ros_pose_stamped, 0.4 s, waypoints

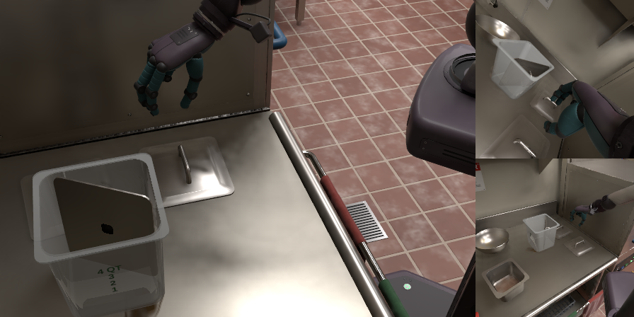R 509 313 205, 13 18 -97, 50 83 23, 44, tips 15 17 125, 23 76 126, 6 76 125, -10 40 66, -21 39 60. Camera 37 931 784, 36 -65 -68, -87 -48 0
pose: {position: {x: 0.5089, y: 0.3132, z: 0.2050}, orientation: {x: 0.267, y: 0.957, z: 0.107, w: 0.039}}
gripper: {position: 0.0441}
thumb: {thumb_x: 0.0148, thumb_y: 0.0172, thumb_z: 0.1245}
index: {index_x: 0.0235, index_y: 0.0763, index_z: 0.1256}
middle: {middle_x: 0.0061, middle_y: 0.0763, middle_z: 0.1255}
ring: {ring_x: -0.0096, ring_y: 0.0404, ring_z: 0.0662}
little: {little_x: -0.0214, little_y: 0.0393, little_z: 0.0596}

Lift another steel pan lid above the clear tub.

pose: {position: {x: 0.5118, y: 0.2530, z: 0.1341}, orientation: {x: 0.395, y: 0.909, z: 0.121, w: 0.056}}
thumb: {thumb_x: 0.0149, thumb_y: 0.0169, thumb_z: 0.1244}
index: {index_x: 0.0233, index_y: 0.0765, index_z: 0.1250}
middle: {middle_x: 0.0061, middle_y: 0.0765, middle_z: 0.1255}
ring: {ring_x: -0.0096, ring_y: 0.0399, ring_z: 0.0658}
little: {little_x: -0.0213, little_y: 0.0393, little_z: 0.0596}
